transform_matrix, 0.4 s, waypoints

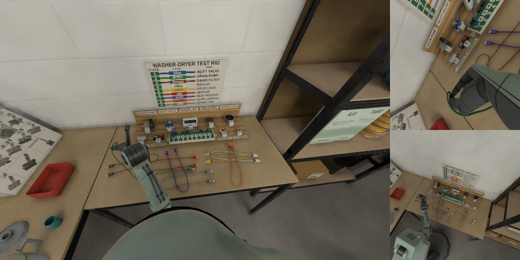R 594 238 1019, 46 86 -24, 46 -46 -76, 1, tips 17 43 148, 21 71 150, 8 54 76, -14 51 67. Base. Head -17 46. Camera 108 -23 1547, 67 -20 -72, -29 -96 0
matrix: 0.762 0.455 0.460 0.594 -0.243 -0.458 0.855 0.238 0.600 -0.764 -0.239 1.019; gripper: 0.001; thumb: 0.017 0.043 0.148; index: 0.021 0.071 0.150; middle: 0.008 0.054 0.076; ring: -0.014 0.051 0.067
base: 0.000 0.000 0.000
head: -0.296 0.800

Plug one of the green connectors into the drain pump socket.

matrix: 0.696 0.298 0.653 0.556 -0.311 -0.695 0.648 0.183 0.647 -0.654 -0.391 0.963; gripper: 0.000; thumb: 0.022 0.068 0.139; index: 0.025 0.046 0.140; middle: 0.008 0.053 0.076; ring: -0.014 0.052 0.067
base: 0.000 0.000 -0.001
